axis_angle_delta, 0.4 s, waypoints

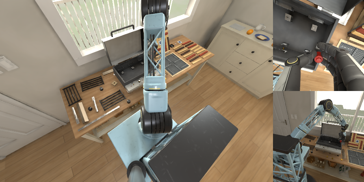R 641 -515 218, 3 -2 -100, 25 -97 2, 12, tips 0 -18 175, 30 4 175, 0 18 178, -30 18 178. Base. Camera -4 162 954, 42 -32 -85, -60 -80 0

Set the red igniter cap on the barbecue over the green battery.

position: -2.6 4.2 0.1; rotation: -0.02 0.00 1.00 29.7; gripper: 0.0; thumb: 0.0 0.9 -0.3; index: 0.0 0.0 0.0; middle: 0.0 -0.8 -0.3; ring: 0.0 -0.7 -0.2
base: 0.0 0.0 0.0
